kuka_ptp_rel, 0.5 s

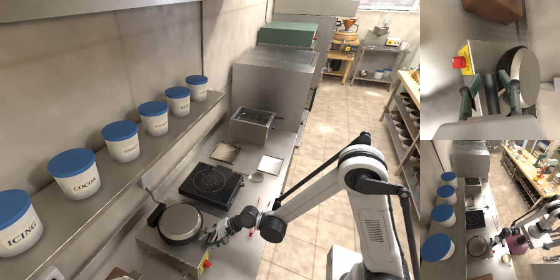R joints 1 27 154 26 50 72, 681 75 1016, 65 33 -68, 72 0 69, 45. Torso joints 383. Camera 407 601 1976, 36 -75 -56, -90 -43 0

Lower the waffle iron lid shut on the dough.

PTP_REL {A1 2.48, A2 -9.54, A3 -5.08, A4 1.82, A5 1.16, A6 -2.89}
GRIP(66.8)
